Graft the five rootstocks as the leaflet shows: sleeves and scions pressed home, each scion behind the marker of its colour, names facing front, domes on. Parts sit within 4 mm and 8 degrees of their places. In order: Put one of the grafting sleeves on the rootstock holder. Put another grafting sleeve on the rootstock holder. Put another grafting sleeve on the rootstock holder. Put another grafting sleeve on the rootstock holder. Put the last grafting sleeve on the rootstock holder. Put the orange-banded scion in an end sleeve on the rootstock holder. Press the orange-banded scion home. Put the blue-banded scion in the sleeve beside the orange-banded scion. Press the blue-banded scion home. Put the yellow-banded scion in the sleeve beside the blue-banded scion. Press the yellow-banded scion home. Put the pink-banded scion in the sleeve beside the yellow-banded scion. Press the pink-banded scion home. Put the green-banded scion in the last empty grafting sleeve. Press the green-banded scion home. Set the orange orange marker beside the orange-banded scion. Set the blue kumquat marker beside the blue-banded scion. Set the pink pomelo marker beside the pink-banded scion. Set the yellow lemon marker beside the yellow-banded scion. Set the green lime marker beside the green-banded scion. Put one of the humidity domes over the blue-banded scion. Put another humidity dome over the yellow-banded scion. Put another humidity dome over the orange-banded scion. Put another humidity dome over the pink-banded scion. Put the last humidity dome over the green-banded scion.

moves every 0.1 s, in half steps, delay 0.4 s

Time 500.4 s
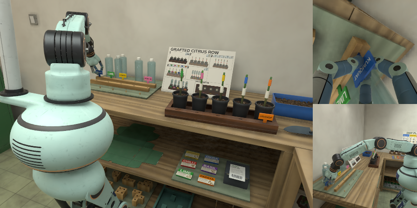C522 R402599633516589542532455583001t500490646i505505645m495505645e411511528

R494474482
R491476477
R488478474
R490482478
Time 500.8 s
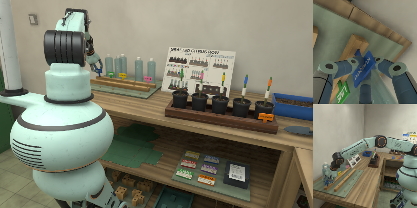C522 R402595632516589542532455583000t500490646i505505645m495505645e411506527

R494488482
R498494490
hold
hold
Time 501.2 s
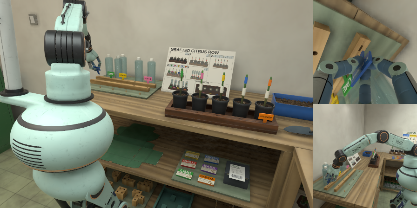C522 R400590627516589543532454583000t500490646i505504644m495504645e410497524

hold
R502486489
R508472475497500500500
R524464454496500502500
R541464435494500500500
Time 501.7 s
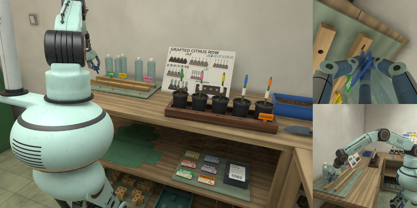C522 R399589625517589542532455583000t500490646i505504644m495504645e410495524

R554464419493500499500
R564468410492498501500
R570474410490498502500
R574476408489500501500
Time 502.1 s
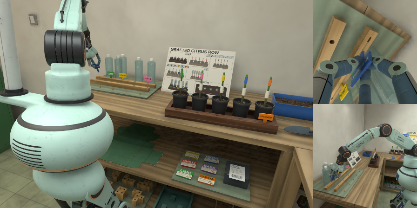C522 R404582616516590541532456584000t500490646i505504644m495504645e414482518

R574478411487500500500
R574480411489500501500
R577482411489498501500
R577482413489498501500
